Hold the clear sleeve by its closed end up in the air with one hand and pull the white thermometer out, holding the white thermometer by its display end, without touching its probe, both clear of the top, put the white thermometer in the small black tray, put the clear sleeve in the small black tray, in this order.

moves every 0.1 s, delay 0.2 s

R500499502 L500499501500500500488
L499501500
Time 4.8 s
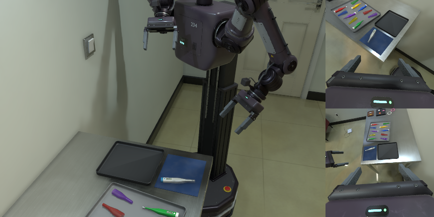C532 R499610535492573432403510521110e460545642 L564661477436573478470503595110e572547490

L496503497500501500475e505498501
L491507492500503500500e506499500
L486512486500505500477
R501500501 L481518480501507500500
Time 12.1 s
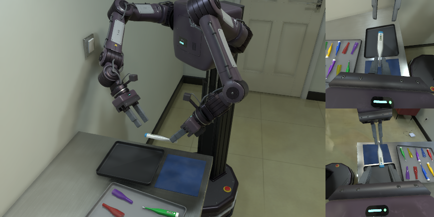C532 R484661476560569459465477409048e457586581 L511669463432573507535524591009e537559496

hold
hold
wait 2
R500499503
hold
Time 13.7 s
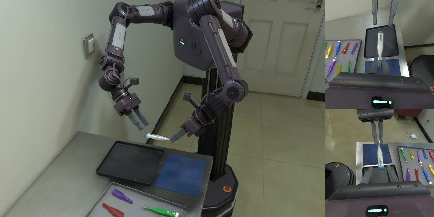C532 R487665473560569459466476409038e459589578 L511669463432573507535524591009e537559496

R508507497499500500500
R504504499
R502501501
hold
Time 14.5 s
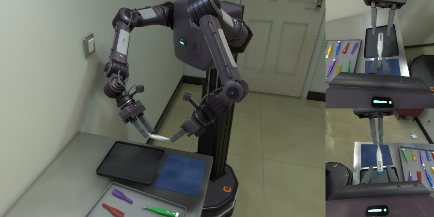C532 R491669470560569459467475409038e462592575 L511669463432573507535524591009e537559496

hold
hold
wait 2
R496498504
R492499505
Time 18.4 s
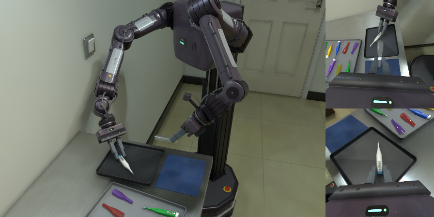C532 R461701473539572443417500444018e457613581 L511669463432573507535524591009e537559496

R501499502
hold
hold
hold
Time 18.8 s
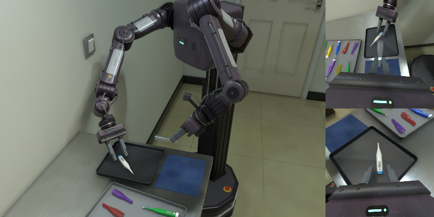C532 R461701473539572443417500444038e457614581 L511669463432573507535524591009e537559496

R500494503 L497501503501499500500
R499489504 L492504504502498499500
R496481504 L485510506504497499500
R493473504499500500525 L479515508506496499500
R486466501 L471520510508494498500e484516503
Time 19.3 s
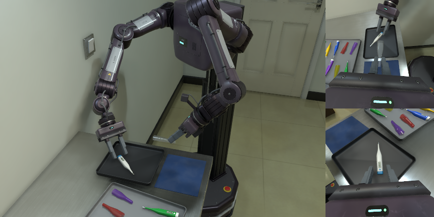C532 R460697474539572442417500444038e455610582 L508672464432573508532520592009e535560496

R481464497500499500540 L466524512509493497500e471526511
R480468495501499500540 L466528512509493497500e466535514
R483474496500500500540 L469531511508494498500e471538511
R489483498500500500540 L480533508506495499500e478539507
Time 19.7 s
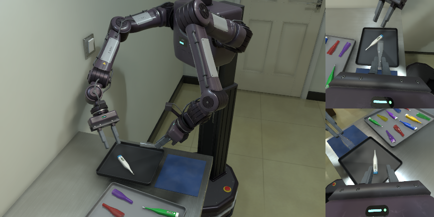C532 R452682472539572443417499444052e454603583 L493682468434574511524506597009e524571500

R494489499500500500540 L490532505503497500500e486537501
R499494501500500500532 L497526503e491531500
L500519502e492525503
L501512501e496518500
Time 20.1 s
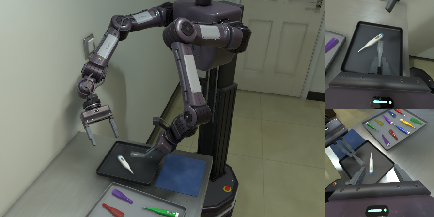C532 R449677471539572443417500444097e454601582 L487697470434574513520500598009e517585502

L500507501500500500521
L500503501
L501501501
hold
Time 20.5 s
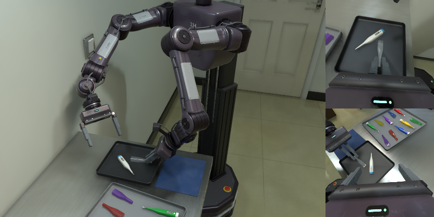C532 R449677471539572443417500444110e454601582 L487701470434574513520500598012e516590502

hold
hold
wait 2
L502495501
L503489501
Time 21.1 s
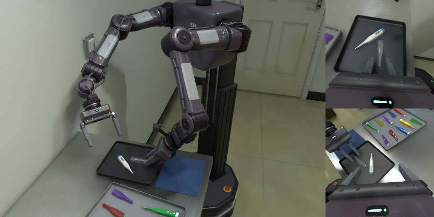C532 R449677471539572443417500444110e454601582 L487701470434574513520500598030e516590502

L506481501
L509474500500500500525
L514467499
L519464497500500500540e510474497
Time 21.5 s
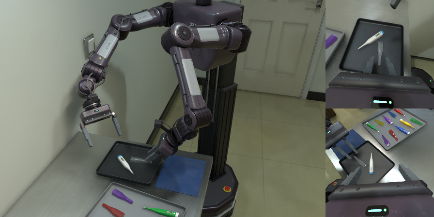C532 R449677471539572443417500444110e454601582 L490693469434574513519500598030e516585504

L520468497500500500540e517469491
L517474498500500500540e517473492
L512482499500501500540
R500499502 L507489500500501500540
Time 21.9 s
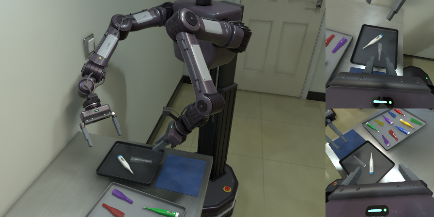C532 R449677471539572443417500444110e454601582 L498680468434574512519500598030e522572502

L503495501500500500540
L501498501500500500540
L500499501500500500538
hold
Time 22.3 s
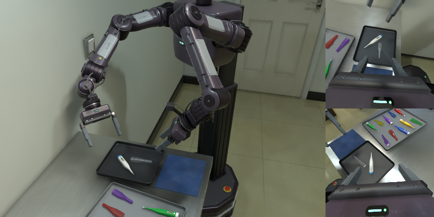C532 R449677471539572443417500444110e454601582 L499677467434574513520500598070e523570502

hold
hold
hold
hold
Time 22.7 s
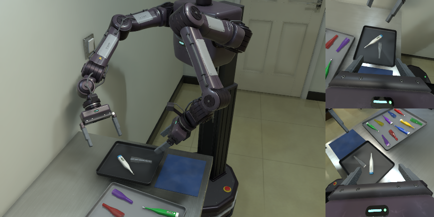C532 R449677471539572443417500444110e454601582 L499677467434574513519500598105e523570502

hold
hold
L501499502
hold
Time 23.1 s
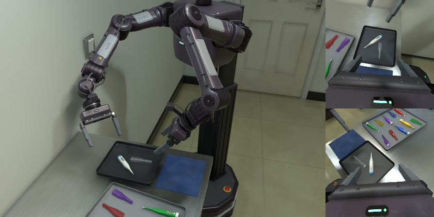C532 R449677471539572443417500444110e454601582 L499677467434574513519500598105e523571502

hold
hold
hold
hold
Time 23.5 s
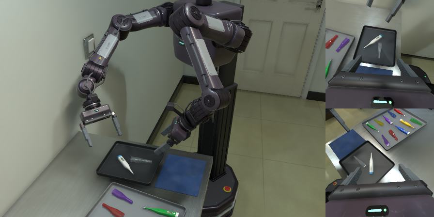C532 R449677471539572443417500444110e454601582 L500677467434574513519500598105e523571502

done
